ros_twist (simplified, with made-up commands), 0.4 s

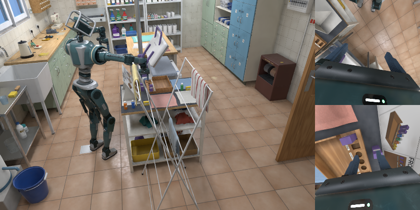R 383 -444 136, 0 -2 -100, -73 68 -1, 50. L 343 83 384, 0 0 -100, 0 100 0, 110. Base. Camera -1151 -1913 1134, 65 55 -52, 63 -78 -4

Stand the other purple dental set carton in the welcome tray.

right_twist: {linear: {x: -0.009, y: 0.082, z: -0.059}, angular: {x: -0.01, y: 0.00, z: -0.02}}
right_gripper: {position: 0.050}
left_twist: {linear: {x: 0.000, y: 0.000, z: 0.000}, angular: {x: 0.00, y: 0.00, z: 0.00}}
left_gripper: {position: 0.110}
cmd_vel: {linear: {x: 0.000, y: 0.000}, angular: {z: 0.000}}
